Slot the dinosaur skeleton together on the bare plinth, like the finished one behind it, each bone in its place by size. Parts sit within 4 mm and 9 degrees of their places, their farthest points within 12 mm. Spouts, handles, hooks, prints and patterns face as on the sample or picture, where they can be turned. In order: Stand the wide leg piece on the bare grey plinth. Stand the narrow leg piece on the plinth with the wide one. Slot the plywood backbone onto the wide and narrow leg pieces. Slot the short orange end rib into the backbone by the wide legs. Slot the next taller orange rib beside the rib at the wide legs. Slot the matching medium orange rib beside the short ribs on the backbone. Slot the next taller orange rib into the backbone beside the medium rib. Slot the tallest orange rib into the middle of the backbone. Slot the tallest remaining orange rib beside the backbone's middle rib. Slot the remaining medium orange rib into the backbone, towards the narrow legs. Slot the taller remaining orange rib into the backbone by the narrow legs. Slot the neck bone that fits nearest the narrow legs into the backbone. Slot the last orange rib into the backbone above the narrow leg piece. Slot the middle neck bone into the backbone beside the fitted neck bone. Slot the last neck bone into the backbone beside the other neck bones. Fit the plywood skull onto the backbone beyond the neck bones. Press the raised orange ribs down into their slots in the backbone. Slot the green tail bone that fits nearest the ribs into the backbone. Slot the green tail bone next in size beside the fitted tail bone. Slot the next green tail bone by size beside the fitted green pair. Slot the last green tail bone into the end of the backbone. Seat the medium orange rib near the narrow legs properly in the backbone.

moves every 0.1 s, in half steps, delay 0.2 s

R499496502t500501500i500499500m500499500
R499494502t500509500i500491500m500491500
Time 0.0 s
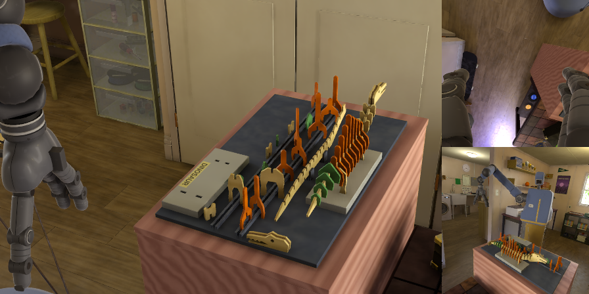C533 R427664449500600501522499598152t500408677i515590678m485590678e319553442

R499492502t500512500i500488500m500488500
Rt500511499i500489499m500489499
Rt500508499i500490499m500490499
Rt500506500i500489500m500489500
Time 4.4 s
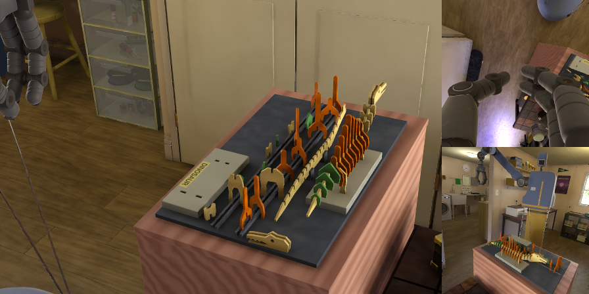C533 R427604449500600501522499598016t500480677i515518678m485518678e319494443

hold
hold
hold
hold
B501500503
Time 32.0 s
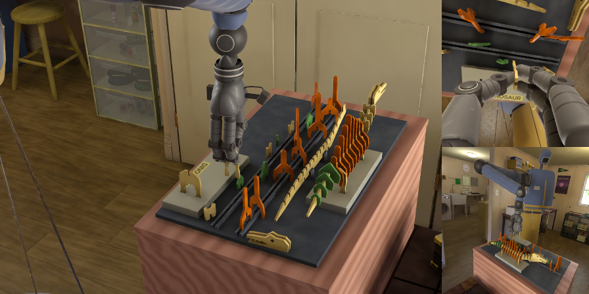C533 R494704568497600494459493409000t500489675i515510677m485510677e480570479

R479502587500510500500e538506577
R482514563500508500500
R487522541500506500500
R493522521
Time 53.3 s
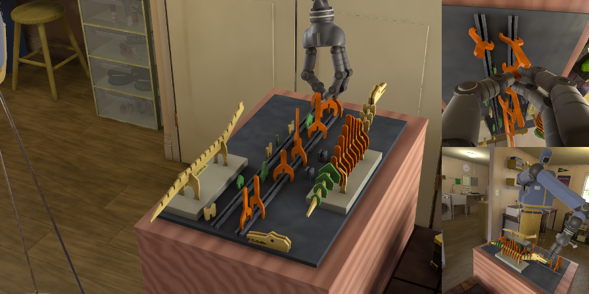C533 R558706638505594465584477451000t500488675i515513678m485504675e494571592

R459408464500508500500e496408457
R442414450501512502500e499418436
R423428434501514502500e502434410
R411442421501518502500e501446394
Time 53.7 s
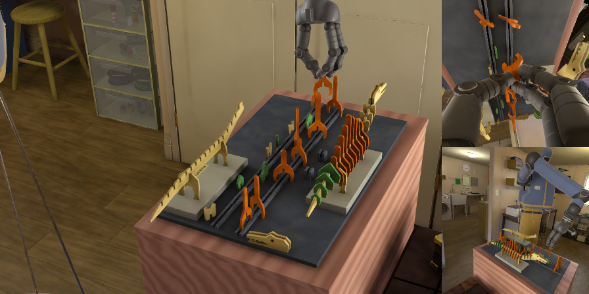C533 R550687630504594466581477447000t500488675i515513678m485504675e494551580

R405462414501520504500e500462390
R403480413501520504500
R401492414501520504500
R401498414501520502500
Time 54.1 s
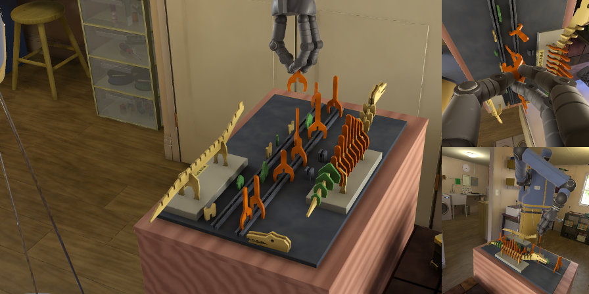C533 R530679612500594467574478436000t500488675i515513678m485504675e494540554

R401498414501520502500
R400498412501520504500e487502394
R400500410501520504500e482504393
R400500412501520502500e479506396
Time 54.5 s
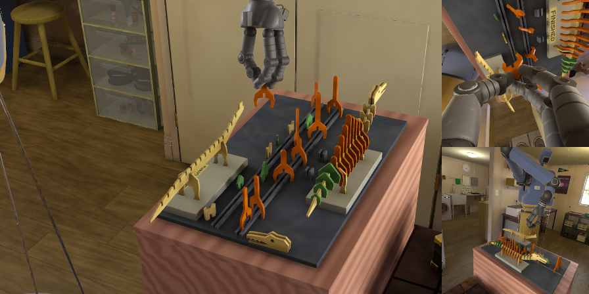C533 R509678592495595469564479426000t500488675i515513678m485504675e491538529

R400500412501520502500e473506397
R401500414501520502500
R404508417501518502500
R411518421501518502500
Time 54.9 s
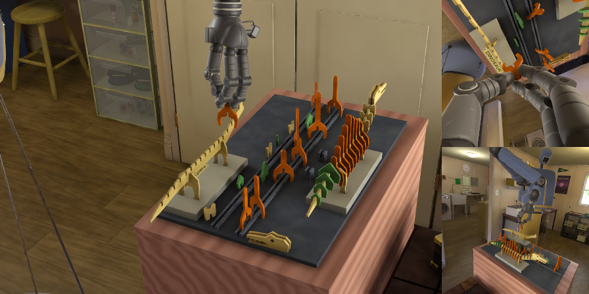C533 R488678573491595471552480417000t500488675i515513678m485504675e485539506

R426538436501516502500e478536423
R443552452501512502500e488542449
R465556470e499544473
R479556485499502502500
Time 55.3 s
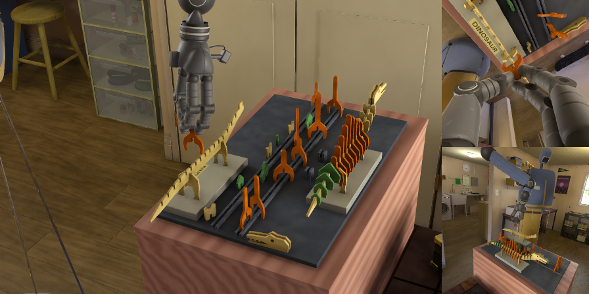C533 R472686558487596474543481411000t500488675i515513678m485504675e481546490

R491540496500502500500
R494524500
R496510499
hold
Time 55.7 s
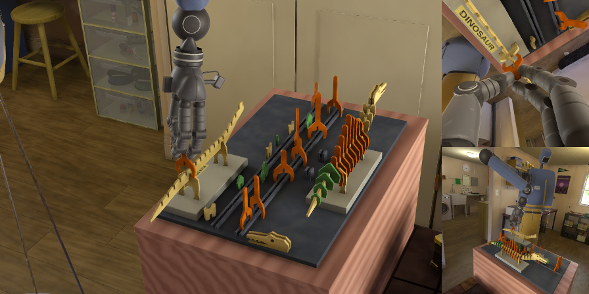C533 R470696555486596474541481411000t500488675i515513678m485504675e482553489

hold
hold
Rt500505498i500491496
R496500501496500499500
R494506502493502498500
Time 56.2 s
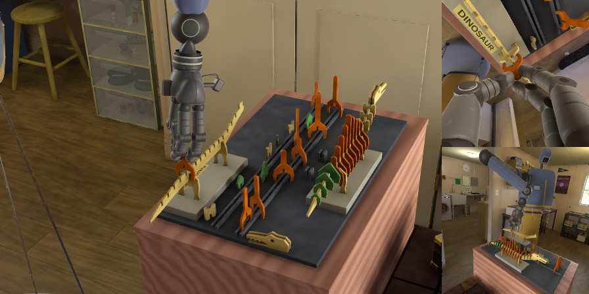C533 R470696555487596474541482411000t500488675i515513678m485504675e482553489

R497508503493502498500
R497508503
R496508501
R498508501
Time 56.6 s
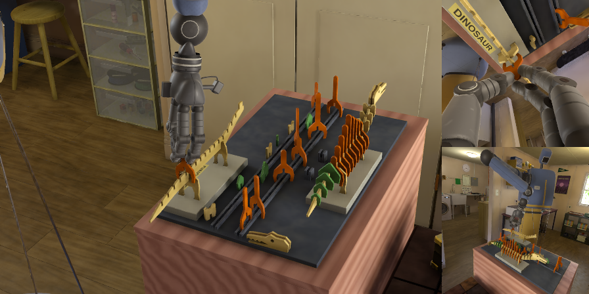C533 R470698555487595470541477411000t500488675i515513678m485504675e485554494

R498508501
R496512501
R496510501t500503500i500495499
R497510503t500505498
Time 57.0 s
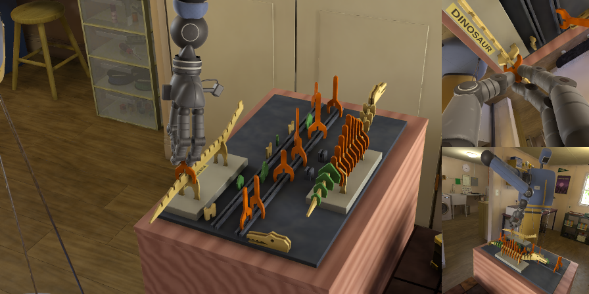C533 R470700555487595470540477411000t500489675i515511677m485505676e485556494

R497510503502496499500
R495510504502492499500i500492498m500499500
R494508502500492500500i500491497
R497494503500504500500t500502500
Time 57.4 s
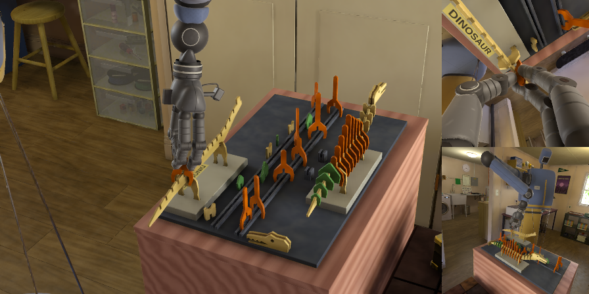C533 R470702555488595470542477412000t500492674i515514678m485505676e486557495

Rm500498500
hold
Rt500503499
Ri500492497m500498499
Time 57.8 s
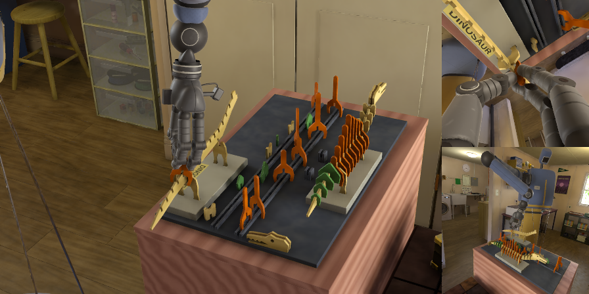C533 R470702555488595470541477412000t500492674i515512678m485504676e486557495

Rt500504499
R496500501502498501500
R494504502508494500500i500491497
R494506500510492499500
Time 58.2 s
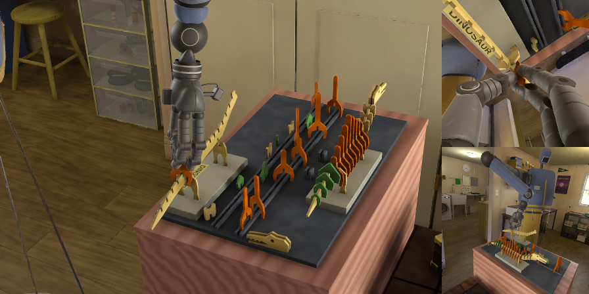C533 R470702555488595470541477412000t500492675i515512678m485504676e485557494

R498498501498502501500
Ri500489496
R500498506
hold
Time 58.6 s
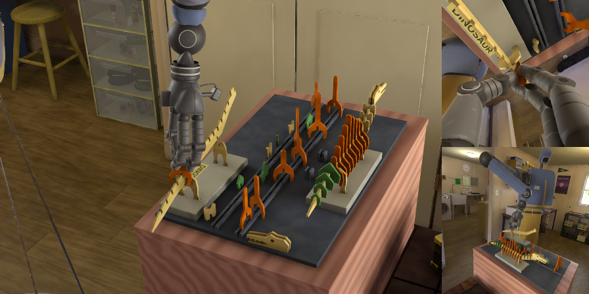C533 R470702555488595471542479412000t500492675i515512678m485504675e485557493

hold
hold
hold
hold
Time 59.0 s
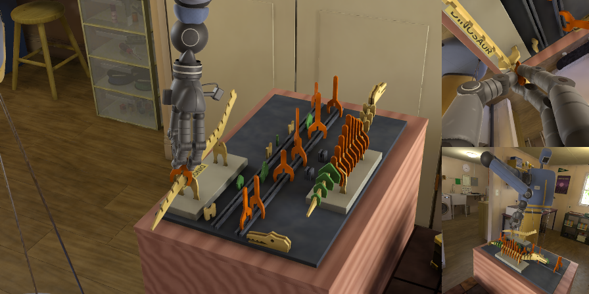C533 R470702555488595471542479412000t500492675i515512678m485504675e485557493

R497498503500498500500
R497502503503488503500
R497506503506478507500
R496506501505482505500
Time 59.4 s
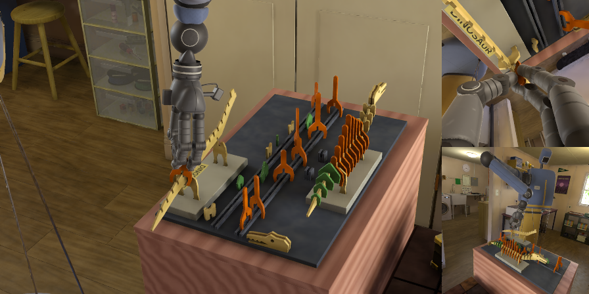C533 R470702555488595471543479412000t500492675i515512679m485504675e485557493

R498496501497508497500
Ri500488495
R497498503
hold
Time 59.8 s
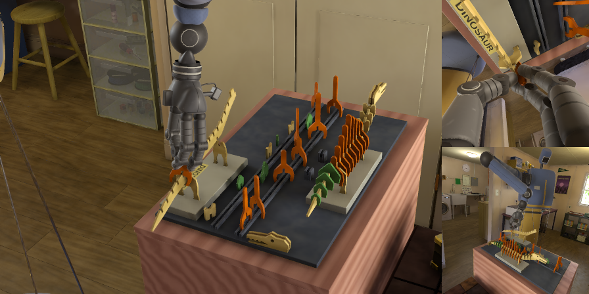C533 R470702555488595471546479414000t500492675i515512679m485503675e485557493

Rt500504498i500491497m500498500
hold
R496498501502502499500
R499500502499508498500
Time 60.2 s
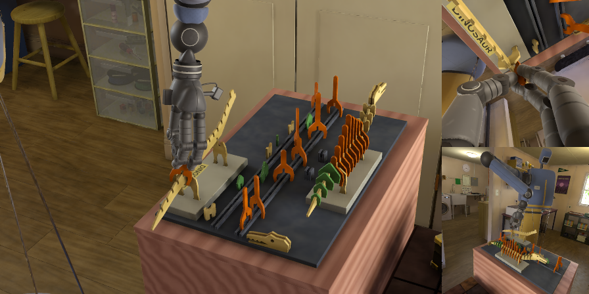C533 R470702555488595471546479414000t500492675i515512679m485503676e485557493

R498500501499514496500
R499498502499516496500
R496500501499514496500
R496500501497514497500
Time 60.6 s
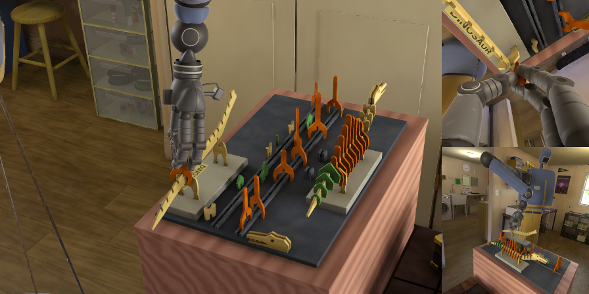C533 R470702555488595471539478411000t500492675i515511679m485503676e485558492

R496498501499512498500
hold
hold
hold
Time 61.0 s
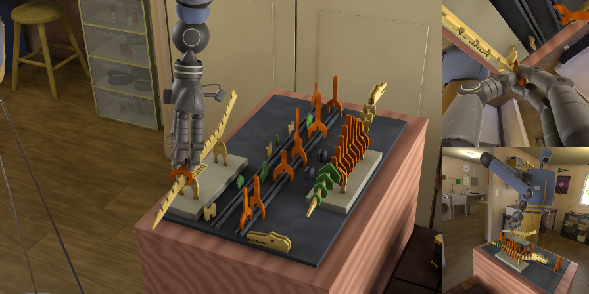C533 R470702555487595471530476408000t500492675i515510678m485503676e485558492

R497498503496508495500
R497498503493514491500t500505498i500493497m500497499
R495498504493516490500e508498512
R495498504495518489500
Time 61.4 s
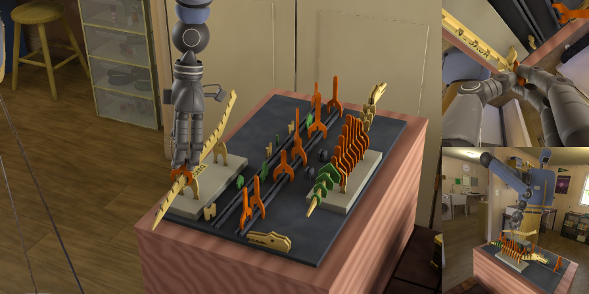C533 R470702555488595470526474407000t500493675i515510678m485503676e486558494

R497498503495518489500m500496499
R496498501493516490500i500494498
R496498501496510493500m500496498
hold
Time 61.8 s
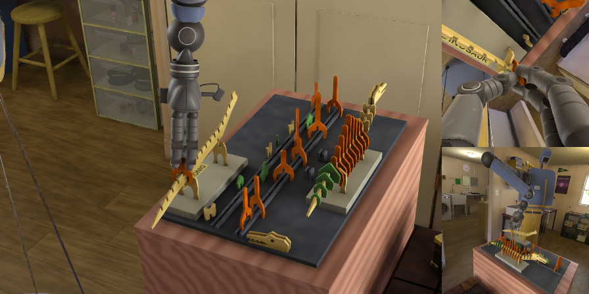C533 R470702555491594468511468406000t500493675i515509678m485503676e487558497

hold
R499500502497508497500
R499500502496518493500
R497498503495522489500
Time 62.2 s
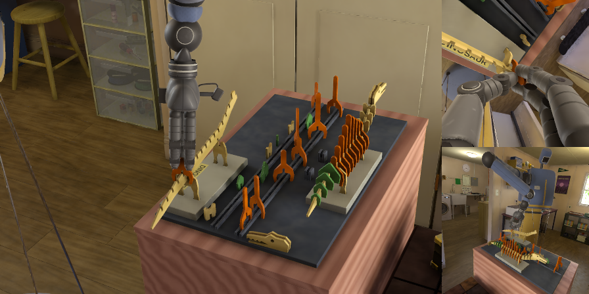C533 R469702555492594467507467406000t500493675i515508678m485503676e488558498

R497498503493522490500
R499500502493522490500m500495498e507500519
R499500502495520491500
R497498503496512495500
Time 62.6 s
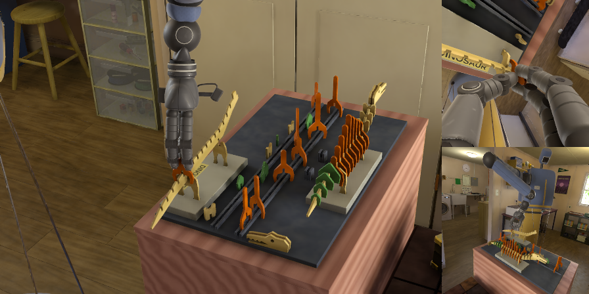C533 R469702555493593464489463408000t500493674i515508678m485504676e489558502

hold
R498498501
hold
hold
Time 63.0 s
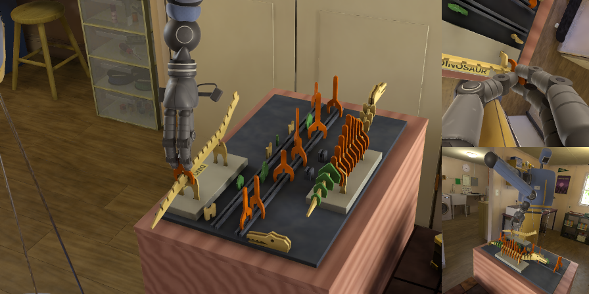C533 R469702555493592462481462410000t500493674i515508678m485503676e490558503

Rt500504499i500497499m500494497
R499498502500506500500
R501498502499514498500
R501500502498518499500
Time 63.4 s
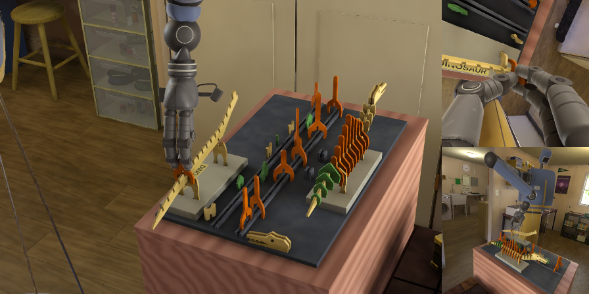C533 R469702555493592462480462410000t500493675i515508678m485503676e490558503

R501500502498518501500
R501498502500514500500
R498500501500508500500
hold
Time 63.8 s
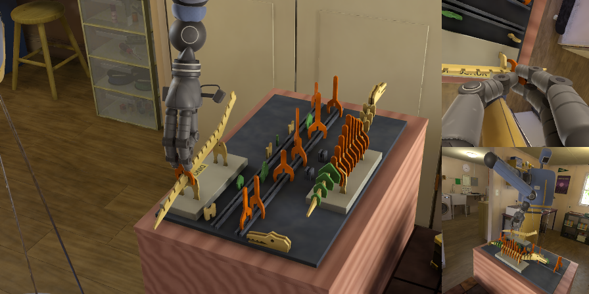C533 R470702555489592462469461413000t500494675i515509678m485503676e489559502

hold
R497498503499498498500i500495498m500493496
R497498503496494501500e506490523
R497500505495490504500e511482539
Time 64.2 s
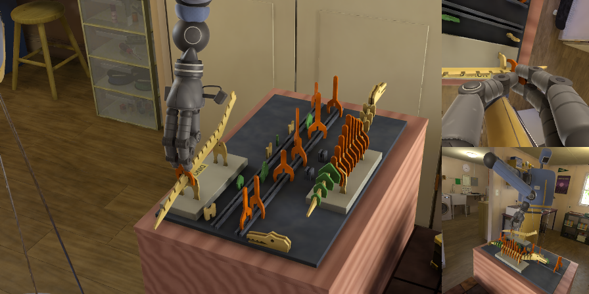C533 R470702555488592463467461414000t500494675i515509678m485503676e489559502

R498500507496492501500e509482531
R497504503e504488522
R496506501
R496506501
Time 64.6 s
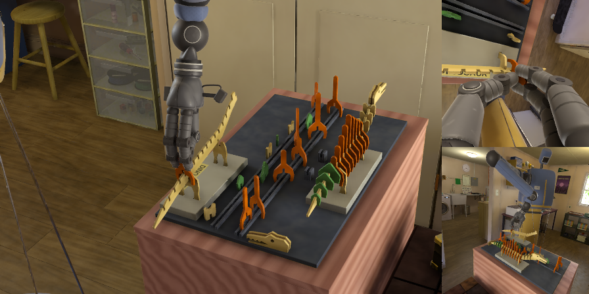C533 R470702556489591459472458414000t500494675i515509678m485503676e491555510

hold
R498504501
hold
hold
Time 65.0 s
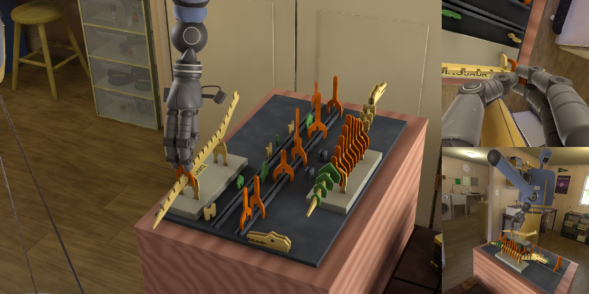C533 R470703556489591459472458414000t500494675i515509678m485504676e491555510

R496504501
R496506501
hold
hold
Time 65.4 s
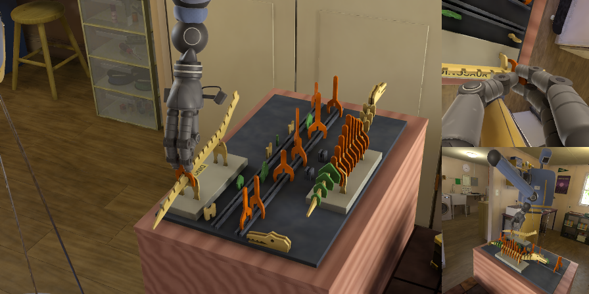C533 R470704556489591459472458414000t500494675i515509678m485504676e491555510

hold
R496500501502502501500
R496498501
R498496501501502504500
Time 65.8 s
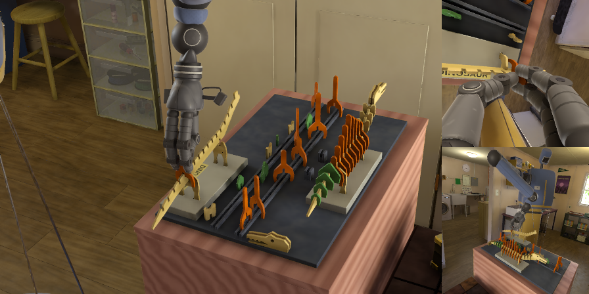C533 R470704556488591460472458414000t500494675i515509678m485504676e491556510

R499496502497504505500i500496499m500492497
R497498505493502506500
R498498507491500505500
R498498507491500505500
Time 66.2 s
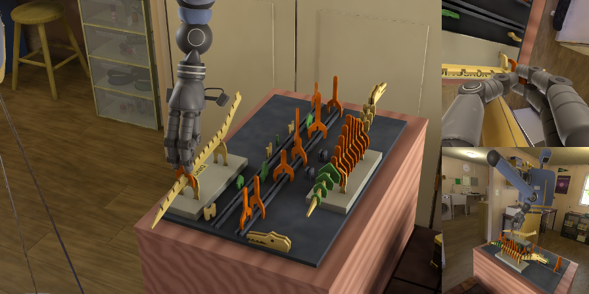C533 R470704556485590458472456415000t500494675i515509679m485503676e492556511

R500498506491500505500
R499498504491500507500
R499498504491500507500
hold
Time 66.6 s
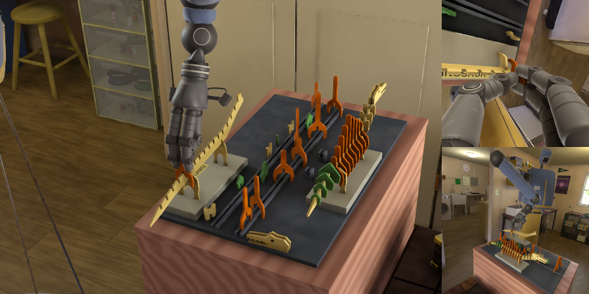C533 R471704557481586452474449418000t500493675i515508679m485503676e494557518

hold
hold
hold
R496498501500496500500
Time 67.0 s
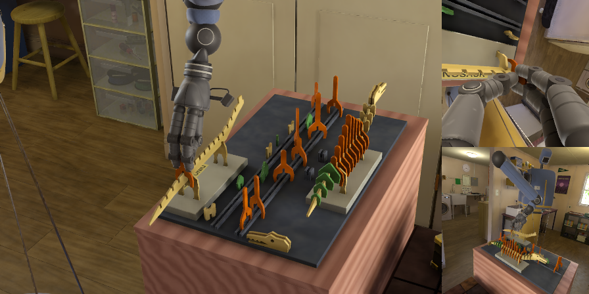C533 R471704557480584450474447419000t500493675i515508679m485503676e495557521

R496498501500494500500
R498498501499494498500
R498498501499494498500
R498498501500494500500
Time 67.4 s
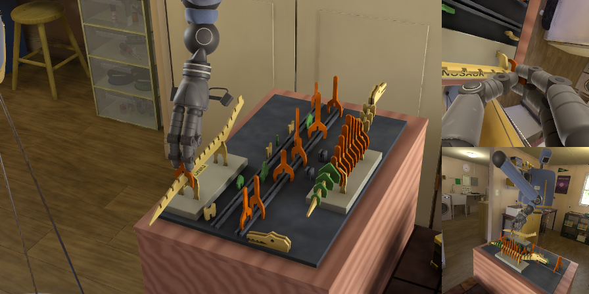C533 R471704557482585450477447419000t500493675i515508679m485503676e495557522

R498498501500494500500
hold
hold
hold
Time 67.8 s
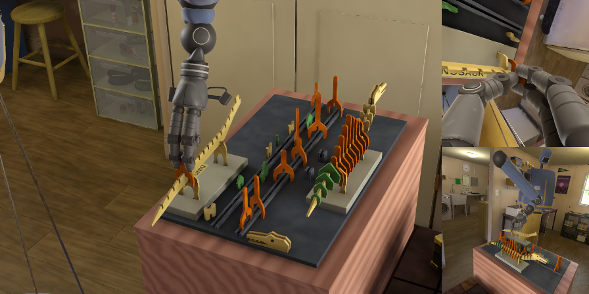C533 R471704557484585449480447418000t500493675i515508679m485503676e495557523

Rt500503499i500497499m500494497
Rt500501500i500499500m500498499
Rt500499500i500501500m500501500
Rt500498500i500502500m500502500
Rt500496500i500504500m500504500
Rt500495500i500505500m500505500
Rt500484501i500513499m500517501
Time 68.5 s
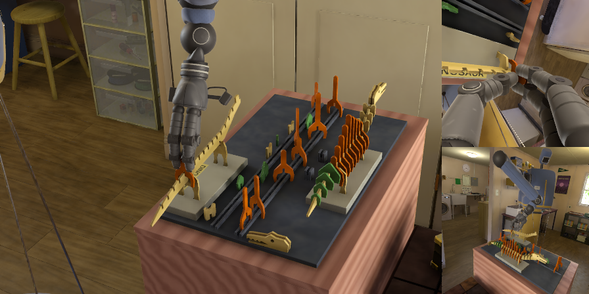C533 R471704557484585449480447418000t500493675i515510679m485504676e495557522

Rt500477502i500517499m500522501
R497498503t500475503i500516498m500523501
Rt500475504i500505500m500509501
Rt500476505i500499500m500500501
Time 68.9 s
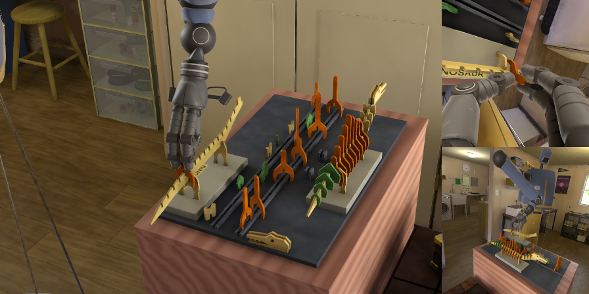C533 R471703556484584449480447418016t500484672i515524678m485522677e495557522

Rt500476506
Rt500475506i500498500m500497500
Rt500474507
Rt500472507
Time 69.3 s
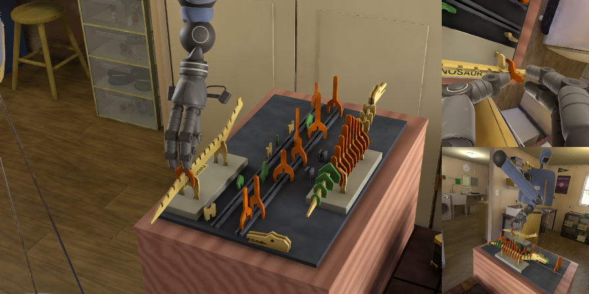C533 R471703556484584449480446418023t500479672i515525678m485525678e495557522

Rt500471508
R499504504t500470508
Rt500469508
R497506505t500469507
R497506505
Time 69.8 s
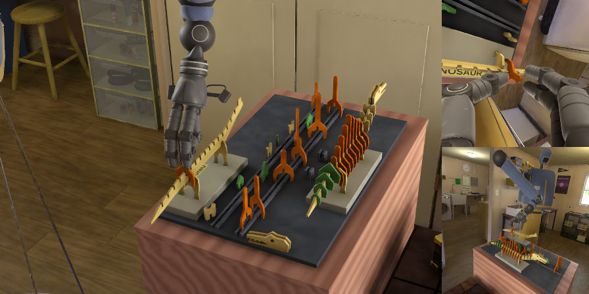C533 R471702556484584449480446418025t500477674i515525678m485525678e495556522

Rt500469506
R498506507
R498504507t500470506
hold
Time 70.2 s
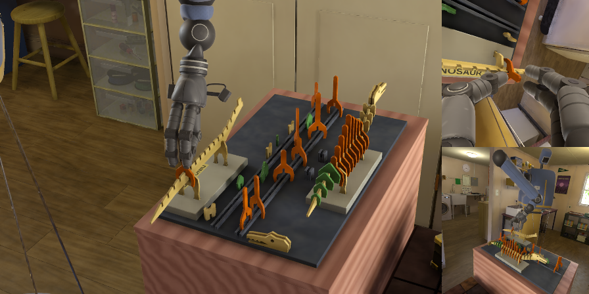C533 R471701556484584449479446418028t500474676i515525678m485525678e495556522

R499506504
Rt500474504
Rt500475504
Rt500476504
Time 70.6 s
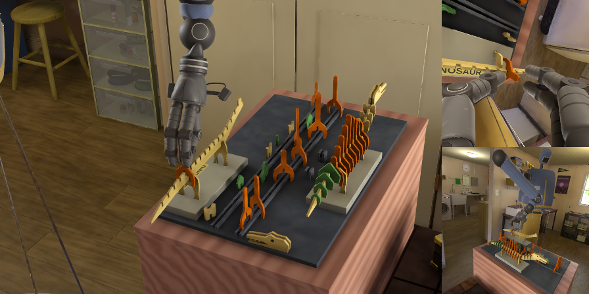C533 R471701556484585449480447418030t500472677i515525678m485525678e494555521

hold
Rt500477503
R497506505
R496506501t500478503
R496506499t500479503
R493506498t500481503e501504502
hold
R494508500t500484503
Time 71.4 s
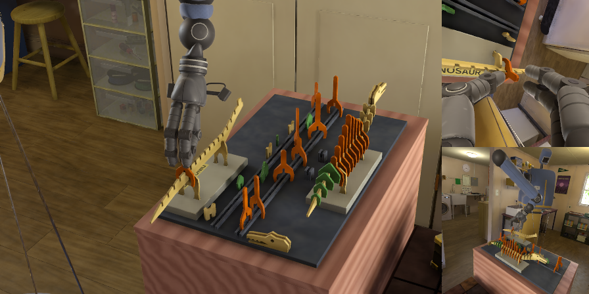C533 R470701556484585449479447418032t500471677i515525678m485525678e494554521

R493508498499500502500t500485503
Rt500486503
Rt500487503
Rt500488503
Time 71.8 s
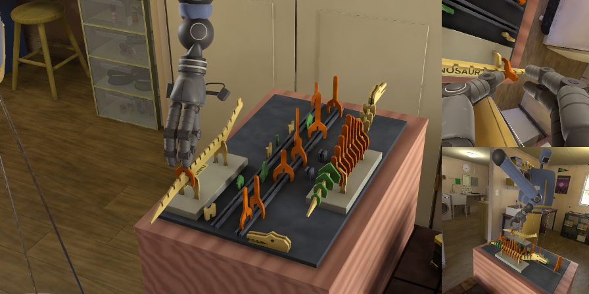C533 R470700555484585450479447418033t500470677i515525678m485525678e494554520

Rt500489503
R494502500t500490503e503498512
R494494500t500491502e501484518
R494490502t500493502e500476523
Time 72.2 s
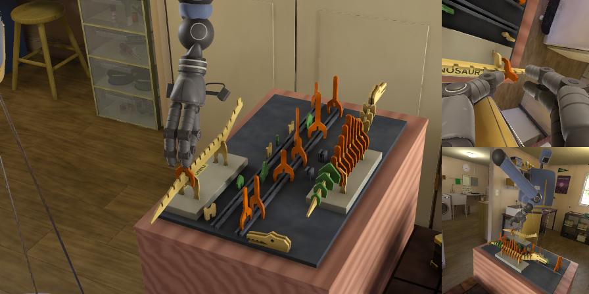C533 R470700555484585450479447418034t500469677i515525678m485525678e494553520

R497486503t500495501e498474521
R499480504t500503500
R502480508500504500500t500508498
R513482515502514501500t500510498
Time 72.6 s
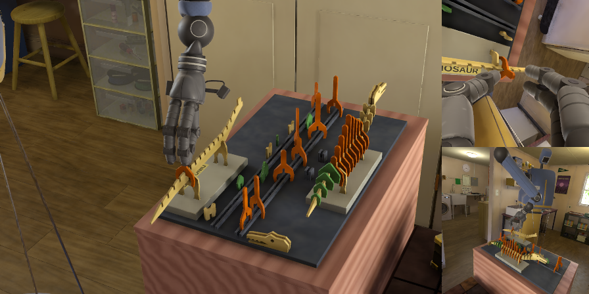C533 R470698555484584449480446418039t500463679i515525678m485525678e493547524

R522488525502524501500t500507498
R533492536502536501500
R543496548504544501500t500505499i500497500m500496500
R549498557508550500500t500505500i500496500e499520475
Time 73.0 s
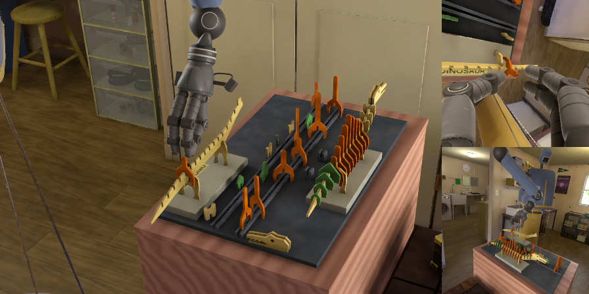C533 R475695560475585454466448422029t500473677i515525678m485525678e492547521

R552498558508556500500e498524471
R554496558508558500500t500502500i500499500e499532465
R552498558508556498500i500499500m500499500e499534465
R554496560507558496500e497534468
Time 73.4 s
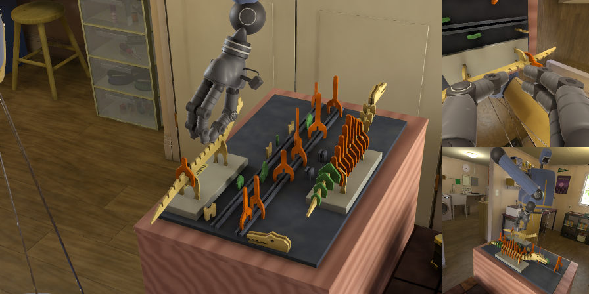C533 R486695574459587472437451439021t500478677i515522678m485521678e492552516

R552498560507558496500
R549498557507556496500
R550496559509558493500
R550498559507558494500
